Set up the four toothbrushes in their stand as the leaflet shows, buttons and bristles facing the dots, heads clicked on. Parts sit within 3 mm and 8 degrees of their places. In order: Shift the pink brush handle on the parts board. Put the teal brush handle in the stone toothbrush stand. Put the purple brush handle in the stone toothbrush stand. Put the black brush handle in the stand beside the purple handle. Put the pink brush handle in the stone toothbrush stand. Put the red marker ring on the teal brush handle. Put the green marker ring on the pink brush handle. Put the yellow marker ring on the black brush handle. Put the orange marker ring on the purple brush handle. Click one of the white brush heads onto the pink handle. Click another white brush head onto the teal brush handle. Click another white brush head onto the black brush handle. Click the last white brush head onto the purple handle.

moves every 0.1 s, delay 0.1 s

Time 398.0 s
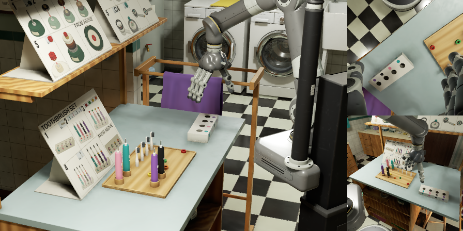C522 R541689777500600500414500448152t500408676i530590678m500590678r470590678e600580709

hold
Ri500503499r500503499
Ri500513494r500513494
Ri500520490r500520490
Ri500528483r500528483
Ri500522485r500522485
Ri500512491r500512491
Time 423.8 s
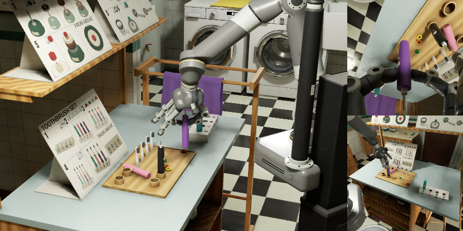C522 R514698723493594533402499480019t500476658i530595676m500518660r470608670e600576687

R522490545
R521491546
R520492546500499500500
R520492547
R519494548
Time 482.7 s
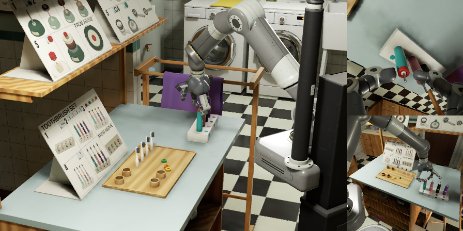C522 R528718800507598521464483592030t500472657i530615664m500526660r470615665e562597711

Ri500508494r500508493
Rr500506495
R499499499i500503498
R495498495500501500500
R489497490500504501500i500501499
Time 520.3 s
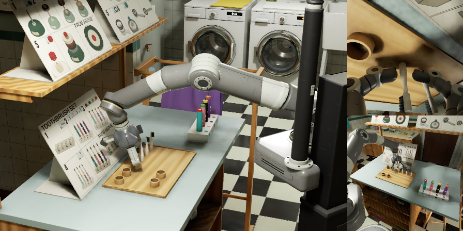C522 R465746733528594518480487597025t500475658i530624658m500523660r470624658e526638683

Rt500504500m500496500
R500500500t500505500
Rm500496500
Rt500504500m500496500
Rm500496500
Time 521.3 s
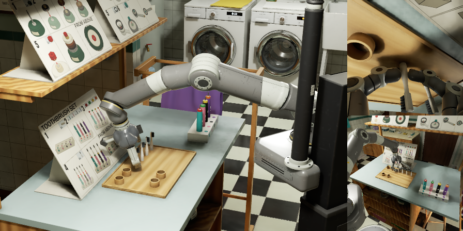C522 R465746732528594518480487597010t500480658i530623659m500513661r470624658e526638683

Rt500508496i500497502m500492494r500496503
Rt500511495i500493506m500489492r500493506
Ri500491507r500493505
R500496501t500510496i500493505m500488494r500494504
R500492501i500494504r500495504
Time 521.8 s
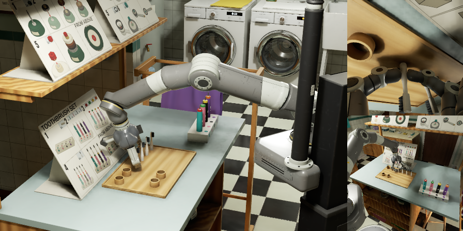C522 R465745732528594518480487597007t500482658i530612667m500512659r470612667e526637683

R500488501i500494504m500488493r500492505
R500485500t500509495i500493504r500492505
R499482501r500495503
R497480501i500495503r500495503
R498477502i500495503
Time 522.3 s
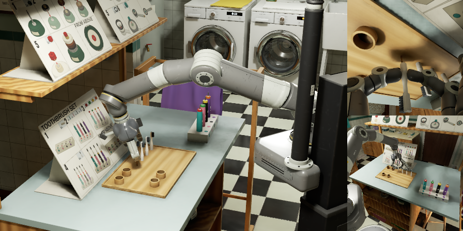C522 R464737733528594519479487597007t500482658i530604672m500512659r470604672e528633683

R501474505500499500500
R513472512500498500500
R527473519500497500500
R535475524500496500500
R538477525500495499500
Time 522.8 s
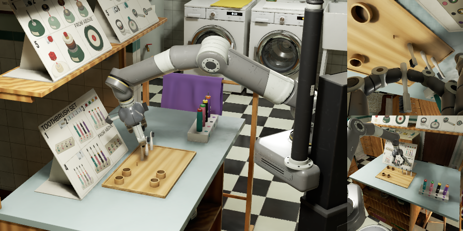C522 R474722741526594520475487596007t500482658i530600675m500512659r470601674e536619683

R539479526500495499500
R540480526500495499500
R541481526500495499500
R541481527501496500500
R540483528501496500500
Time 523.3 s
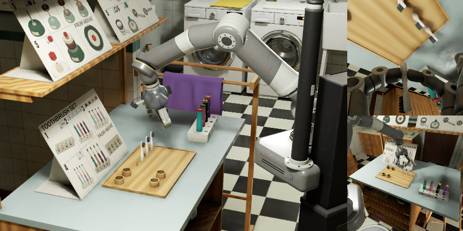C522 R496711755524594523466486593007t500482658i530600675m500512659r470601674e550602686

R539485529500495499500
R537486533500495499500e518485509
R535488536500495499500
R533491537500495499500
R531493540500495499500
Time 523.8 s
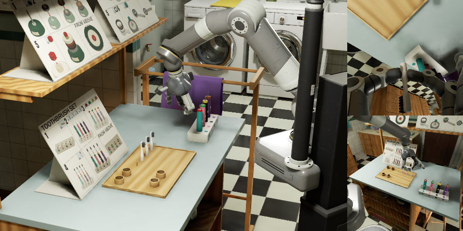C522 R516704774522594525456487589007t500482658i530600675m500512659r470601674e561593693

R527495543500495500500
R524497545501495500500
R521500547501496500500
R517502548500496500500
R514504547500496500500
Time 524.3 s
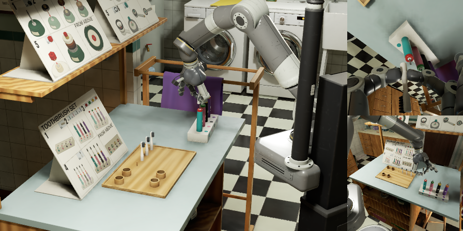C522 R529703799520594526448487585007t500482658i530600675m500512659r470601674e563595706

R511505543501496500500
R507505533501497500500
R503503521501498501500
R501501510
R500500502
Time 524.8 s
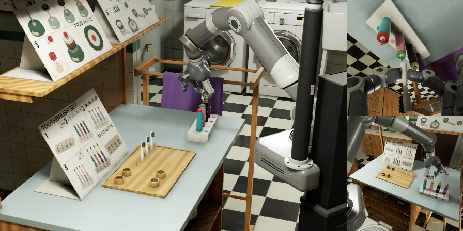C522 R533706815519594528445487582007t500482658i530600675m500512659r470601674e561599716

hold
hold
R501501499500500500500
R501503497499500500500
R500505498
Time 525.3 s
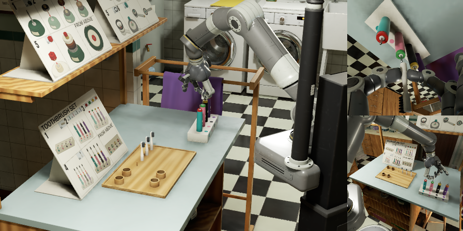C522 R533706814519594527445487582007t500482658i530600675m500512659r470601674e562599716

R500506499
R500506500
R500505500
hold
hold
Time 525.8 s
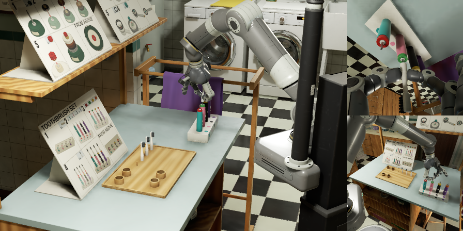C522 R533709814519594527445487582007t500482658i530600675m500512659r470601674e561600716

hold
R500505500
R501510500
R501512500
R500511500
R500512500
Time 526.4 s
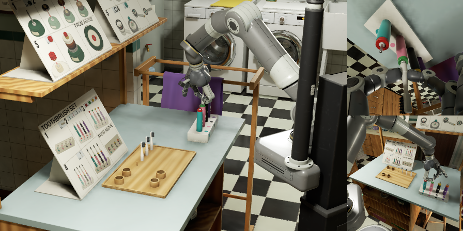C522 R533712814519594528445487582007t500483657i530600675m500513658r470601674e560601717

R500513500
hold
hold
R499505500
R499502500
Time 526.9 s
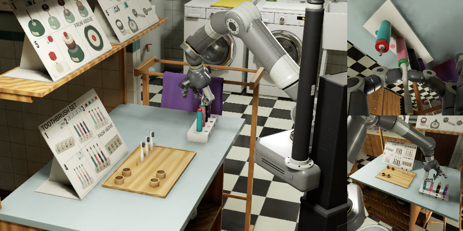C522 R533713814519594527445487582007t500483657i530600675m500513658r470601674e560602717

R500498500
R500495500
R500495500
hold
hold
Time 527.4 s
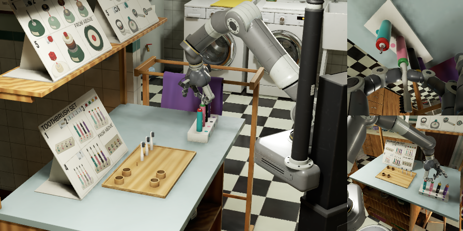C522 R533711814519594527445487582007t500482658i530600675m500513659r470601674e560601717

hold
R500502500
R500504500
R500504500
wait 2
Rt500505498m500493497
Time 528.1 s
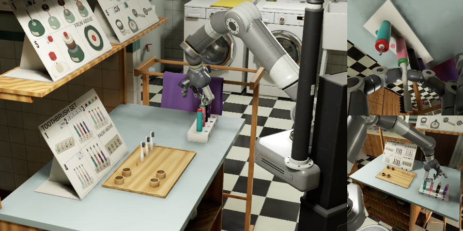C522 R533712814519594527445487582007t500483658i530600675m500513659r470601674e560601717

Rt500499500m500499500
Rt500498500m500501500
Rt500497500m500503500
Rt500496500m500504500
Rt500492501i500507496m500509500r500507496
Rt500492500i500514491m500510500r500513491
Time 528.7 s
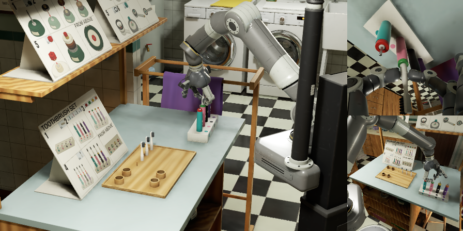C522 R533713814519594527445487582014t500479658i530600675m500516659r470601674e560601717

Ri500518488m500508501r500517488
Ri500516488r500515488
Ri500511491r500511491
Ri500507494r500507495
Rr500504497
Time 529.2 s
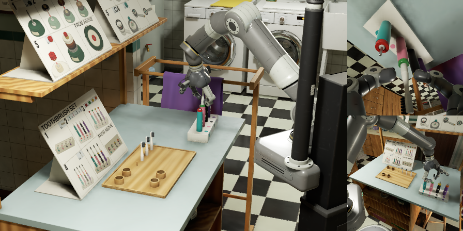C522 R533713814519594527445487582030t500472658i530621660m500525660r470622659e560601717

hold
Ri500501499
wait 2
R497491497
R493482494
R489470491e501494488
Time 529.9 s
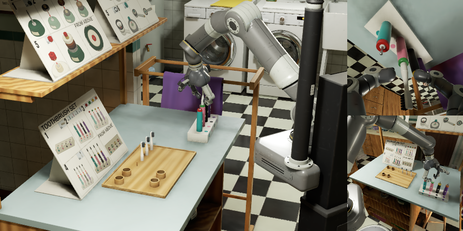C522 R531709812518594527445487582031t500471658i530624657m500525660r470625657e561600716

R486464490e502493487
R488469493
R492479498
R497490501499501499500
hold
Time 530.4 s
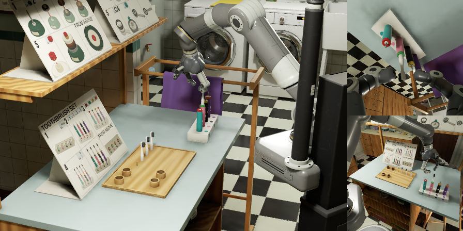C522 R526695810519594527445487583031t500471658i530624657m500526660r470625657e562597711

hold
R501500500500497500500
R501500500500493500500
R502500499499489501500
R503500499498486501500
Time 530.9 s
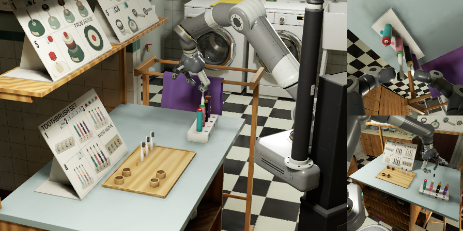C522 R526695809516595528437488577031t500471658i530624657m500526660r470625657e564596711

R503499500498484501500
R503499500498483500500
R503499499498483500500
R504499499498483501500
R505499500498483501500
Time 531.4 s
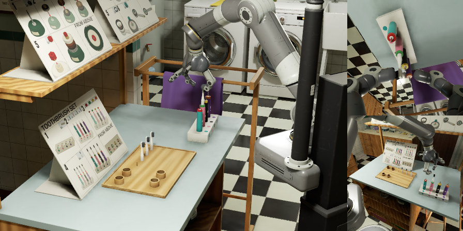C522 R528695809506596528416490553031t500471658i530624657m500526660r470625657e572591712

R506500499498483500500
R506500499498483500500
R506500499498483500500
R506500500498483500500
R504500500498483500500
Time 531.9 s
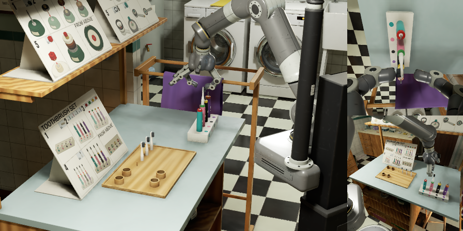C522 R531695809498597525403492522031t500471658i530624657m500526660r470625657e580588714

R503499500498484499500
R504500500498484499500
R503500500498483499500
R503500500498483499500
R503500500498484499500
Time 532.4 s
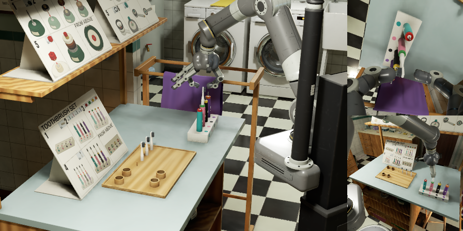C522 R532695809492598520401494489031t500471658i530624657m500526660r470625657e584587717

R502500501499485499500
R501500501499489500500
R501500500499493500500
hold
hold
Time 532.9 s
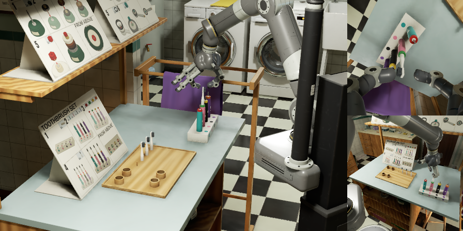C522 R533695809490598517404495471031t500471658i530624657m500526660r470625657e586587719

hold
R500509502
R499519505
R498530509
R498535510
R499530508
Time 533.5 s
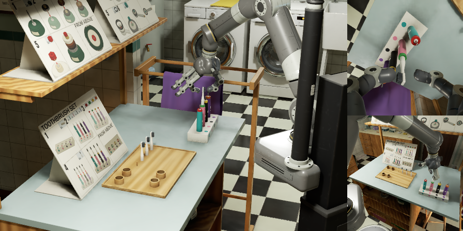C522 R533705811490598517404495472031t500471658i530624657m500526660r470625657e583592725

R499520505e491508508
R500509502
R500503500
hold
hold
